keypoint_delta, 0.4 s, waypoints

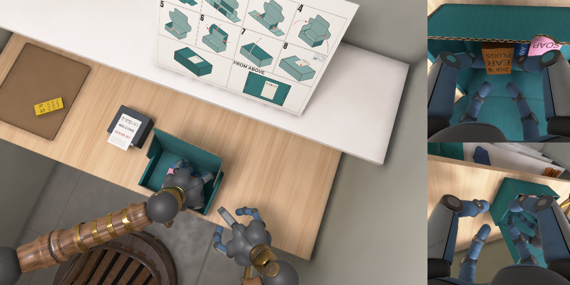R 47 994 -21, -36 83 42, -54 -56 63, 55, tips 0 -37 179, 38 0 178, 0 38 178, -37 0 179. L -71 1069 115, 22 91 34, -89 33 -31, 59, tips 0 43 178, 43 -2 178, 0 -35 176, -36 0 176. Base. Camera 1134, 0 97 22, 100 0 0

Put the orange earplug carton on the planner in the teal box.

R500500500502502498497497504i500500500m500500500r500500500 L500516501514495506486505498t500494498i493506498m500500500r500500499 B500500500
